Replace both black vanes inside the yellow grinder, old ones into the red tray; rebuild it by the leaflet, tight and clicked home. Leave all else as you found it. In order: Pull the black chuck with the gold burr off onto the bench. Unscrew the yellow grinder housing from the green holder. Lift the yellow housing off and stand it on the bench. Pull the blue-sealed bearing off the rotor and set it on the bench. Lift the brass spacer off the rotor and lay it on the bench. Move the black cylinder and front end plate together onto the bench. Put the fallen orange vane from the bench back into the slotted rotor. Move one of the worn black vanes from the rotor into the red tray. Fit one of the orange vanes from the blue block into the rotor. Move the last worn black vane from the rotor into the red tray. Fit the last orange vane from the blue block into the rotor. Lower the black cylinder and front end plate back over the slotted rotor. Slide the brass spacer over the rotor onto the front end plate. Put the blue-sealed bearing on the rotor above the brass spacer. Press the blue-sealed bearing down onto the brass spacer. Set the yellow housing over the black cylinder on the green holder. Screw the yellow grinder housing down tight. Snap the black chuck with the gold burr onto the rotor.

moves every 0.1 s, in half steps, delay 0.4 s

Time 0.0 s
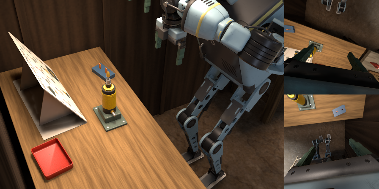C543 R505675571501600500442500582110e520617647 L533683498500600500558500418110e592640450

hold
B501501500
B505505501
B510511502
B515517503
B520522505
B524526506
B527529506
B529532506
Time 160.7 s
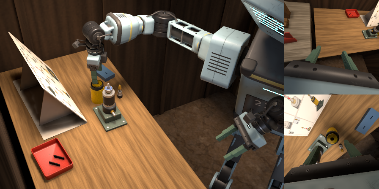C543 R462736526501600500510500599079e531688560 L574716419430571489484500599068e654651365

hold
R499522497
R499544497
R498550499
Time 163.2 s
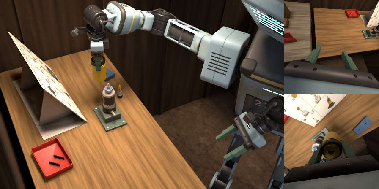C543 R466713519500600500486500599059e528685557 L574716419430571489484500599068e654651365

R528500451500456500500
R521520461500460500500
R511540478500476500500
R503554493
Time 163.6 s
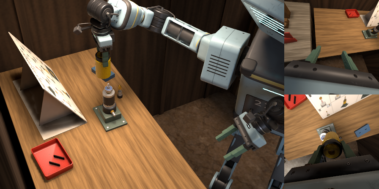C543 R472701508500600500458500591059e525680555 L574716419430571489484500599068e654651365

R500552500
R500542500
R500524500
hold
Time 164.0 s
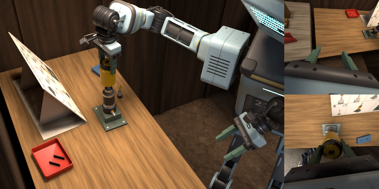C543 R477705500499600500435500576059e524680554 L574716419430571489484500599068e654651365

hold
hold
R502504501
R501512503
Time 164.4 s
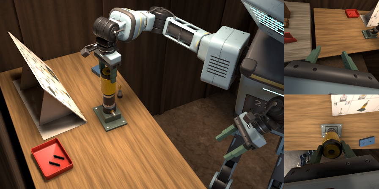C543 R477715500500600500435500576059e526681556 L574716419430571489484500599068e654651365

R499516502e500512500
R500518500e502514501
R500520500e500512500
R500520500e500512500
R500508500
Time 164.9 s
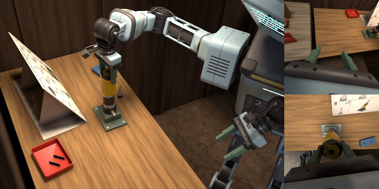C543 R477716500500600500435500576059e527681556 L574716419430571489484500599068e654651365

hold
hold
hold
R500516500
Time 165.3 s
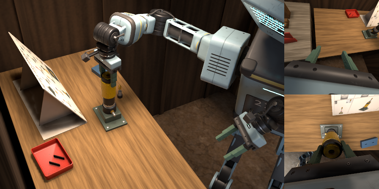C543 R477720500500600500435500576059e527684556 L574716419430570489484500599068e654651365

R500534500
R500540500
R500538500
R500532500500498500500
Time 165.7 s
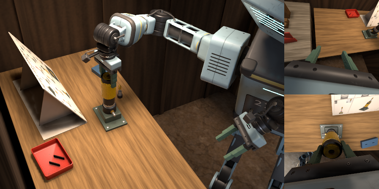C543 R477721500499600500435500576059e527684556 L574716419430571489484500599068e654651365

R500524500
R500522500
R500520500
R500510500
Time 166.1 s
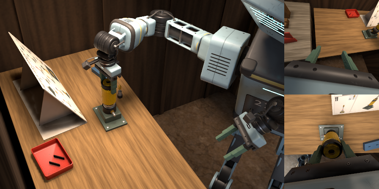C543 R477730500500600500435500576059e528685557 L574716419430571489484500599068e654651365

R498506499500508500500e501512498
R498506499500546500500e501518498
R498506499500586500500
R497506501500610500500
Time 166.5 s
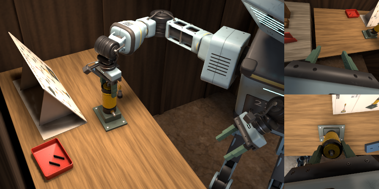C543 R477734500500600500434500575059e529686558 L575716419430570489484500599068e654651365

R497506501500618500500
R497506501500620500500
R498506499500620500500e500502500
R498506499500622500500
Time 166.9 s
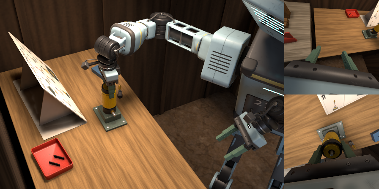C543 R477734500500600500471500596059e528688557 L575716419430571489484500599068e654651365

R497506501500622500500
R497506501500622500500e500500500
R497506501500620500500
R497506501500618500500
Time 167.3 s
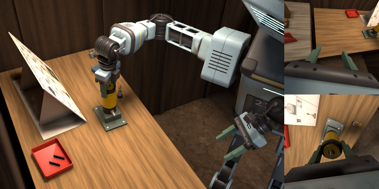C543 R477734500500600500556500583059e528689557 L575716419430571489484500599068e654651365

R497504501500618500500e500498500
R499504502500618500500
R500504500500618500500e500498500
R500504500500622500500
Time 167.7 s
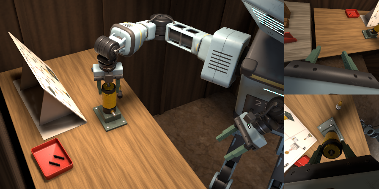C543 R477734500500600500600500509059e528690557 L575716419430571489484500599068e654651365

R500504500500622500500
R500504500500622500500e500500500
R500504500500620500500
R500504500500620500500
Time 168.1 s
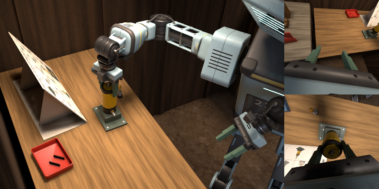C543 R477734500500600500571500430059e529690557 L574716419430571489484500599068e654651365

R500504500500620500500
R500504500500620500500
R500504500500622500500e500500500
R500504500500620500500
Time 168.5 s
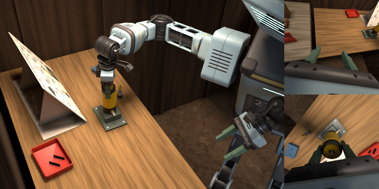C543 R477734500500600500490500401059e529690557 L574716419430571489484500599068e654651365

R500504500500620500500
R500504500500620500500
R500504500500620500500
R500504500500586500500
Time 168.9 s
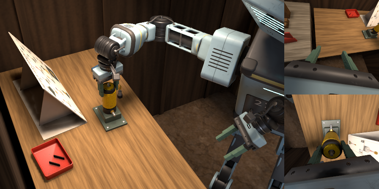C543 R477734500499600500416499446059e529692557 L574716419430571489484500599068e654651365

R498504499500538500500e498496499
hold
hold
R500504500500500500513
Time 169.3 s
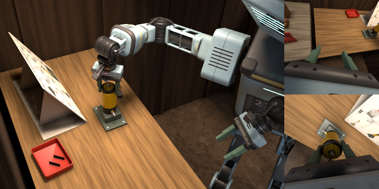C543 R477734500500600500404500528059e529693556 L574716419430571489484500599068e654651365

hold
hold
hold
R500500500
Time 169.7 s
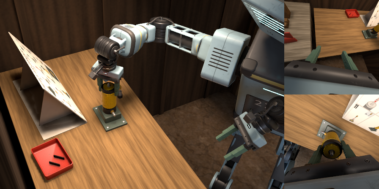C543 R477734500500600500407500536059e529693556 L575716419430571489484500599068e654651365

R500500500500466500500
R498500499500420500500
R500500500500394500500
R500500500500388500500
R500500500500384500500e499488502
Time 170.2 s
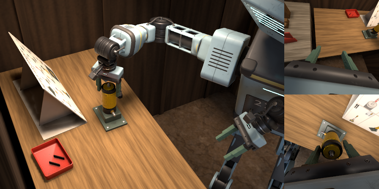C543 R477734500500600500407500536072e529693556 L574716419430571489484500599068e654651365

R500500500500384500500
R500500500501384498500
R500500500500386500500
R500500500500386500500
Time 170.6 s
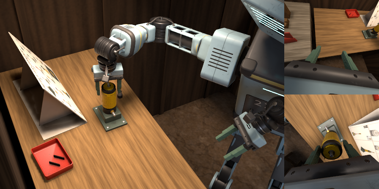C543 R477735500500600500406500467072e529693557 L574716419430571489484500599068e654651365

R500500500500386500500
R500500500500386500500e501492503
R500500500500386500500
R500500500500384500500
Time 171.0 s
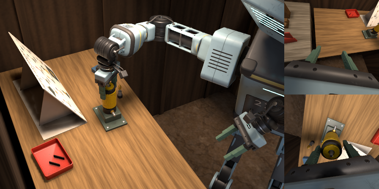C543 R477735500500600500463500407072e528691557 L574716419430571489484500599068e654651365

R500500500498386499500
R500500500498386499500e501492503
R500500500500386500500
R500500500500384500500
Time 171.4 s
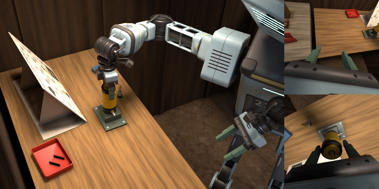C543 R477735500500600500546500411072e529690557 L574716419430571489484500599068e654651365

R500500500500386500500
R500500500500386500500
R500500500500384500500
R500500500500386500500e498494499
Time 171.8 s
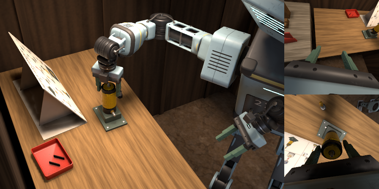C543 R477735500500600500597500477072e529689557 L574716419430571489484500599068e654651365

R500500500500386500500
R500500500500386500460
R500500500500414500460
R500500500500460500460
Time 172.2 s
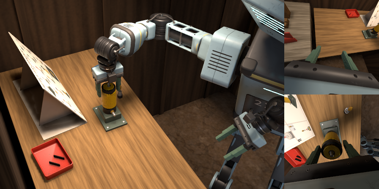C543 R477735500500600500581500558072e529689557 L574716419430571489484500599068e654651365

R500500500500492500490
R500500500500500500490
R500500500500530500490e498494499
R500500500500576500500
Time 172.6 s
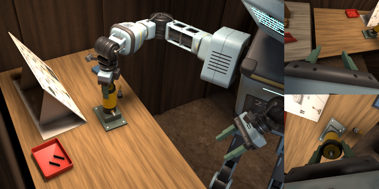C543 R477735500500600500517500598059e529688557 L574716419430571489484500599068e654651365

R500500500500606500500
R500500500500614500500
R500500500500614500500e500500500
R500500500500614500500
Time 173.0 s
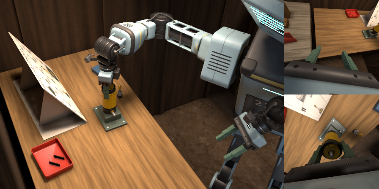C543 R477735500500600500522500598059e529688557 L574716419430571489484500599068e654651365

R498500499500616500500
R498500499500616500500
R498500499500614500500e500502500
R498500499500614500500
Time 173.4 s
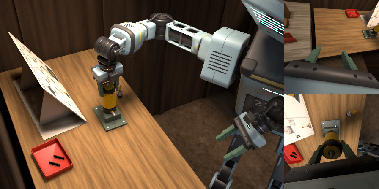C543 R477735500500600500586500551059e529689557 L574716419430571489484500599068e654651365

R498500499500616500500
R498500499500616500500e500502500
R498500499500614500500
R498500499500614500500
